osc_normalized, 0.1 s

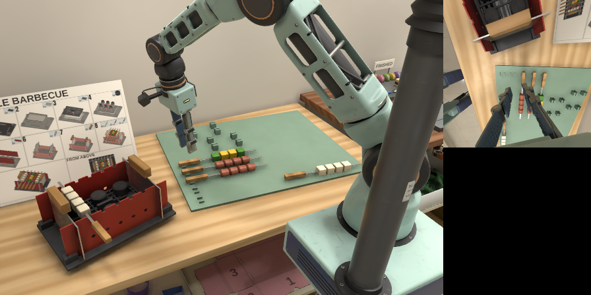R 509 214 1017, 3 -17 -98, 98 22 -1, 28. Base. Camera -366 534 1575, 76 -37 -53, -43 -90 1

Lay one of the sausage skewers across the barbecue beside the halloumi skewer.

[0.044, -0.073, -0.077, 0.001, 0.003, -0.111, 0.59, 0.000, 0.000, 0.000]
